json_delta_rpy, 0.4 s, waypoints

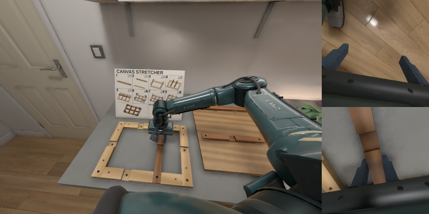R 430 -146 845, 0 -1 -100, 43 91 -1, 29. L 21 369 402, 1 -1 -100, -1 100 -1, 110. Base. Head -20 39. Camera 110 -29 1343, 73 -27 -63, -34 -94 0

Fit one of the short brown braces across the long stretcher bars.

{"right": {"position": {"x": 0.1, "y": 0.3, "z": 0.1}, "rotation": {"roll": 0.2, "pitch": 0.0, "yaw": -0.1}, "grip": 0.00}, "left": {"position": {"x": 0.6, "y": -0.4, "z": -0.1}, "rotation": {"roll": 0.3, "pitch": 0.3, "yaw": -0.5}}, "base": {"forward": -0.5, "left": -0.4, "turn_left": 0.0}, "head": {"pan": 0.1, "tilt": 0.1}}
